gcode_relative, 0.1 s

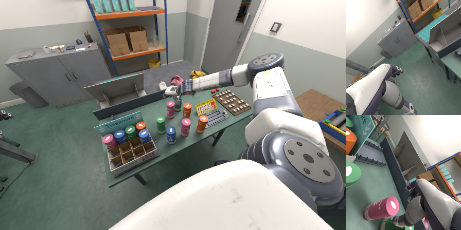R 640 -351 191, 27 -13 -95, 84 52 17, 49, tips 15 3 125, 15 91 126, 6 44 74, -10 40 66, -21 39 60. L 713 396 351, 0 0 -100, -100 0 0, 96, tips 15 12 123, 21 -106 124, 4 -106 125, -13 -107 122, -28 -104 102. Base. Camera 116 -42 737, 55 -35 -76, -53 -85 0

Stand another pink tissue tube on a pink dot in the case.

T1 G91 G1 X0.1 Y-0.3 Z-0.4 A0.0 B0.0 C0.0 S49.2
